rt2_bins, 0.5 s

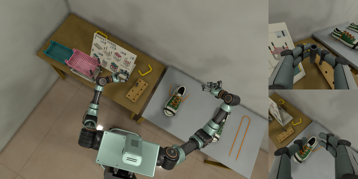R 625 -450 443, 54 40 -74, 51 -86 -10, 30, tips 0 -24 145, 12 23 147, -12 23 147. L 622 130 242, 57 -76 -32, -80 -60 1, 12, tips 0 15 144, 12 -12 146, -12 -15 146. Base. Camera 95 75 1607, 29 -2 -96, 24 -97 9

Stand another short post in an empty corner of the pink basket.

0 128 128 128 128 128 128 194 128 128 128 128 128 128 128 128 128 161 205 171 129 129 173 254 128 128 128 128 128 128 128 128 128 128 128 128
